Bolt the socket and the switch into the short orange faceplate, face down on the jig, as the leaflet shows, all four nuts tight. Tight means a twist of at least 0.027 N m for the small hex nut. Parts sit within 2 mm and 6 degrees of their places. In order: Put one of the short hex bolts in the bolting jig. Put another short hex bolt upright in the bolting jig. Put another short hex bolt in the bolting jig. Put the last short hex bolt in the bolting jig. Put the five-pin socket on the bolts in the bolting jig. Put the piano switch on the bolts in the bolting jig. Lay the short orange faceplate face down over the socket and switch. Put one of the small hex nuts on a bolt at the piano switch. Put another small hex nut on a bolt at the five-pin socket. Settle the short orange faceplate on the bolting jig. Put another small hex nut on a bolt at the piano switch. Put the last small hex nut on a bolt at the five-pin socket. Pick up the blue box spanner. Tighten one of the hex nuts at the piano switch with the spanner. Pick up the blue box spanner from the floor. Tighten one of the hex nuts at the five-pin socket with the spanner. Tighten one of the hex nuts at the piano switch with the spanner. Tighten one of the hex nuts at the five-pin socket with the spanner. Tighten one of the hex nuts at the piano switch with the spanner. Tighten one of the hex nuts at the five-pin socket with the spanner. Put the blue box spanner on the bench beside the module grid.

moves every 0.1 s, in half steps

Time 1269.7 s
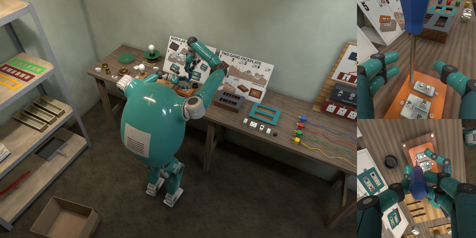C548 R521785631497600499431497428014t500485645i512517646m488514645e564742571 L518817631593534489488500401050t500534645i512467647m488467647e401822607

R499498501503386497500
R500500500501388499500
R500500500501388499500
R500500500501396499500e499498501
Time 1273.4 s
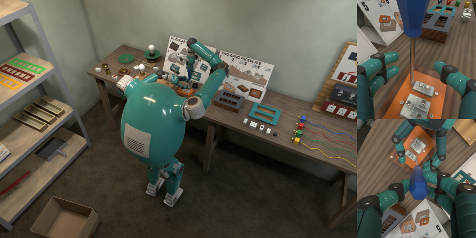C548 R521786630497600501487499599014t500485645i512517646m488515646e565739569 L518817631593534489488500401050t500534645i512467647m488467647e401822607

R497500503500614500500e497488497
R499502501500612500500
R500502503499612501500
R500502503500612503500e497488500
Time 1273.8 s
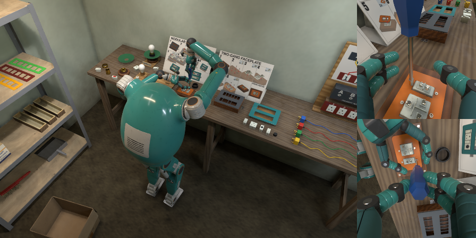C548 R520786631499600502566499575014t500485645i512517646m488515646e565737569 L518817631593534489488500401050t500534645i512467647m488467647e401822607

R500500503499612501500
R502500504499612501500
R502502504499612501500
R501502501499612501500e496486499
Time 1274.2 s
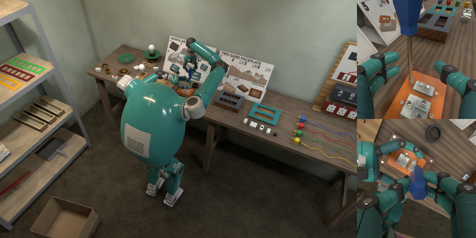C548 R521786631500600501600500501014t500485645i512517646m488515646e564735569 L518817631593534489488500401050t500534645i512467647m488467647e401822607

R501500501499606501500
R503500503500566500500
R501502501500522500500
hold
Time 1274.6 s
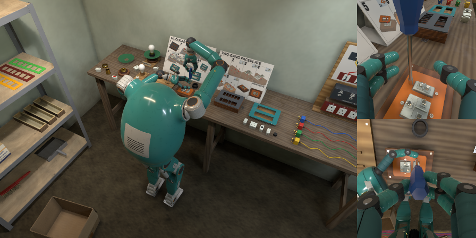C548 R521786632500600501592500462014t500485645i512517646m488515646e563733569 L518817631593534489488500401050t500534645i512467647m488467647e401822607

R500500500500500500500
hold
R500496500
R500494500500494500500
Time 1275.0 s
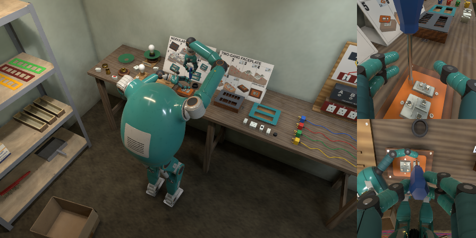C548 R521786631500600501592500462014t500485645i512517646m488515646e563733569 L518817631593534489488500401050t500534645i512467647m488467647e401822607

R499494499500456500500
R497496497501414499500
R497500497501392499500e504506498
R499500499501388499500
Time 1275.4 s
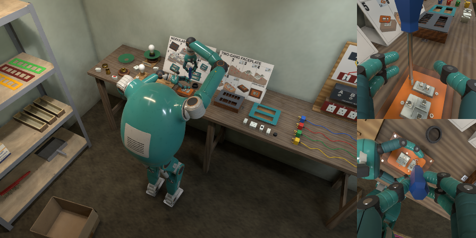C548 R521785631500600502597500525014t500485645i512517646m488515646e564734569 L518817631593534489488500401050t500534645i512467647m488467647e401822607

R500500497501388499500
R500502497501388499500
R500500497501388499500e506510500
R500500497501386499500
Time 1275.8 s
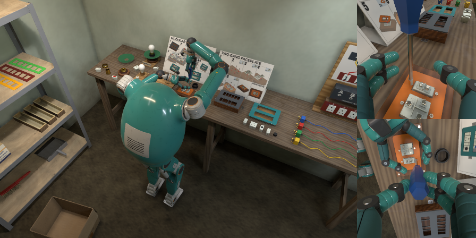C548 R521785630498600502546499589014t500485645i512517646m488515646e565737569 L518817631593534489488500401050t500534645i512467647m488467647e401822607

R501498496500388497500
R503498497500388497500e500504500
R501500499500388500500
R503502500500388500500
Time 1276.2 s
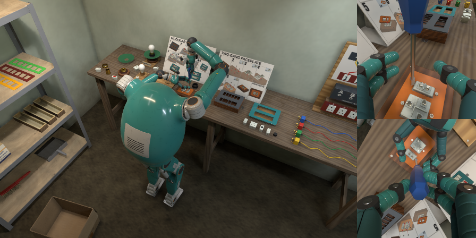C548 R521785630497600501464498593014t500485645i512517646m488515646e565739569 L518817631593534489488500401050t500534645i512467647m488467647e401822607

R503502500501386499500
R503498500501386499500e499502501
R503500500501388499500
R503500500501388499500
